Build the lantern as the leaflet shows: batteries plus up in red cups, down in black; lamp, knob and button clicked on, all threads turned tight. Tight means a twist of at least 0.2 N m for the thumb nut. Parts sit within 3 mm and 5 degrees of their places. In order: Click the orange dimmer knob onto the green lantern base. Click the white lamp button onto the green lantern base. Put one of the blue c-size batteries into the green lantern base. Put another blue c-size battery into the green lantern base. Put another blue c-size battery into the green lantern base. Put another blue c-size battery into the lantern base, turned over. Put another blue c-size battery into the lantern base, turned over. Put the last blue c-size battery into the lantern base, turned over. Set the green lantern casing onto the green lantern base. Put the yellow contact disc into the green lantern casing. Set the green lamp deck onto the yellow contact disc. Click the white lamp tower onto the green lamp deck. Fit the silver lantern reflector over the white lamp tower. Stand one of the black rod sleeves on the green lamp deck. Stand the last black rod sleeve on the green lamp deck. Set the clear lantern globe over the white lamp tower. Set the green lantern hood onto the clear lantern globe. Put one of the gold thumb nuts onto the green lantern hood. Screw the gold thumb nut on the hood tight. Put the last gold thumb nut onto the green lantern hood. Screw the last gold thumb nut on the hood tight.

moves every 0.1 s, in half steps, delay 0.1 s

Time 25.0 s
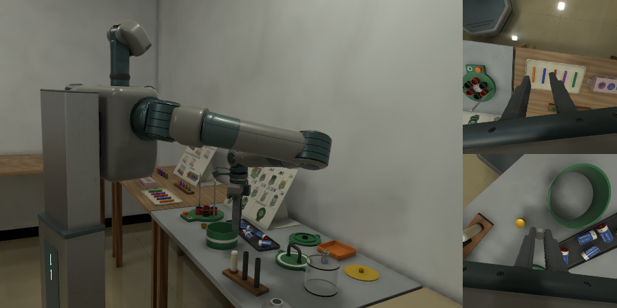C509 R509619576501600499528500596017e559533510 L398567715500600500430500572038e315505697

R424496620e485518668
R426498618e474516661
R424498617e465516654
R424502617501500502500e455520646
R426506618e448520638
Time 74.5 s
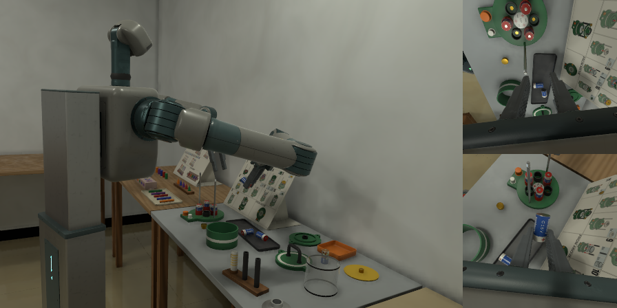C509 R523594646456583535562500578025e555544538 L494581665528593475580492559040e394509709

R499402541532520533500 L602400483476510473500e539508490
R498418534532518533500 L600406481476510473500e545512487
R497446521524514524500 L584438480480508477500
L562470480485504483500
R498488504 L536494484492502491500
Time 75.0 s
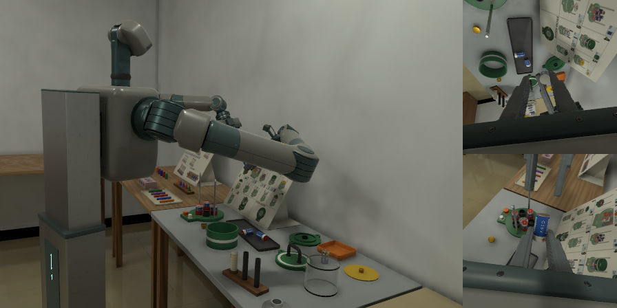C509 R523577654446563555571500570025e555547533 L514564661541581458583487555040e402510707

R496496501501500502500
hold
hold
R499498498
hold
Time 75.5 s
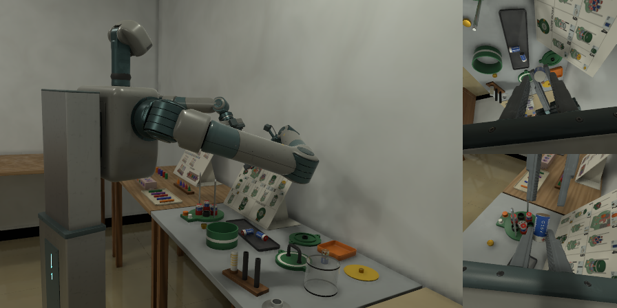C509 R523577654445562556571500570025e555548532 L517563660543579456583486555040e405512706

L500504494
L508514488500500497500
L513524481
L516528478
L515528481
L514528482
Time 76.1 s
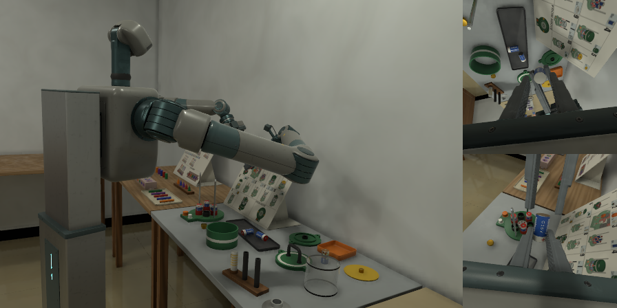C509 R523577654445562556571500570025e555548532 L519567658543579456582485555040e406514705

L511522485
L506514489
hold
hold
hold
